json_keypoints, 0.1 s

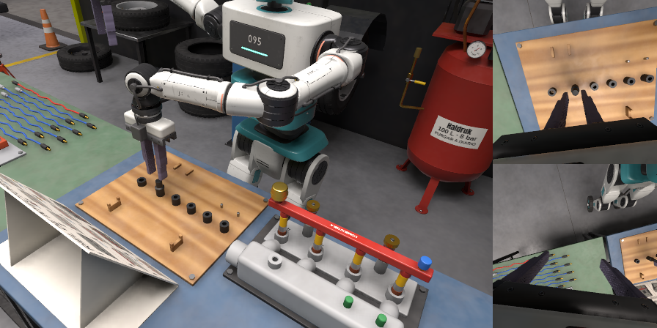R 349 -460 308, 0 0 -100, 26 97 0, 128. L 510 -13 81, 0 0 -100, -13 99 0, 32. Base. Camera 897 636 651, -61 -53 -60, -67 74 4
{"right": {"points": [349.1, -460.5, 427.7, 330.1, -531.5, 307.4, 368.6, -388.5, 308.0]}, "left": {"points": [509.7, -13.4, 200.6, 506.2, 12.5, 80.6, 513.2, -39.0, 80.5]}, "base": [0.0, 0.0, 0.000]}

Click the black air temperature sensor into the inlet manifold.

{"right": {"points": [349.3, -460.4, 427.6, 330.3, -531.4, 307.3, 368.8, -388.5, 308.0]}, "left": {"points": [510.5, -12.3, 182.6, 506.6, 13.8, 62.7, 513.6, -37.7, 62.5]}}
